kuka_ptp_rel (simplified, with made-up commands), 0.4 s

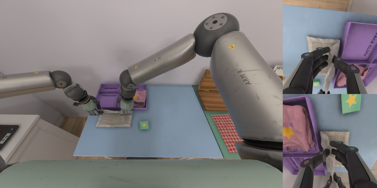R joints 110 -3 -120 104 -48 5 18, 437 98 892, 8 15 -99, -100 3 -8, 0, tips 0 -9 144, 23 8 147, 0 10 145, -23 21 147. L joints 107 64 -124 122 -60 -3 -37, 441 291 874, 8 -14 -99, 100 -1 8, 1, tips 0 9 144, 23 -8 147, 0 -10 145, -23 -11 147. Torso joints 732. Base. Head 0 52. Camera 130 2 1452, 62 0 -79, 0 -100 0

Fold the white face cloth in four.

R: PTP_REL {A1 -0.33, A2 -4.02, A3 -1.34, A4 5.91, A5 -0.82, A6 -11.33, A7 7.60}
R: GRIP(0.0)
L: PTP_REL {A1 -5.72, A2 6.46, A3 2.36, A4 6.61, A5 3.40, A6 -11.51, A7 -2.53}
L: GRIP(0.0)
